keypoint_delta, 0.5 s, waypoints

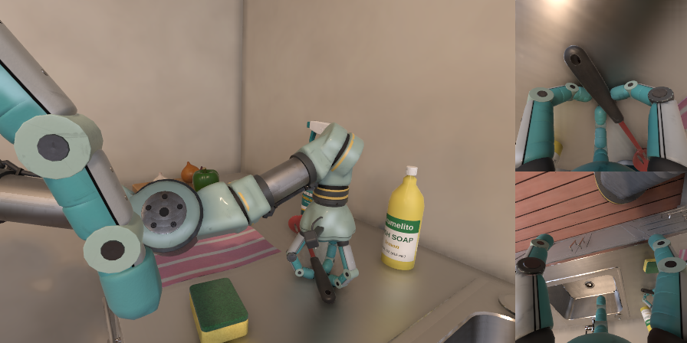R -120 61 62, 0 100 0, 20 0 98, 142, tips 0 -82 147, 71 41 147, -71 41 147. L 128 309 464, 0 100 0, -100 0 -1, 27, tips 0 23 132, 18 -12 132, -17 -11 131. Camera 308, 1 23 97, 100 -3 0

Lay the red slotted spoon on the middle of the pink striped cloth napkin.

R500500500 L498492500528500500474500499t500477485i482516488m518514487
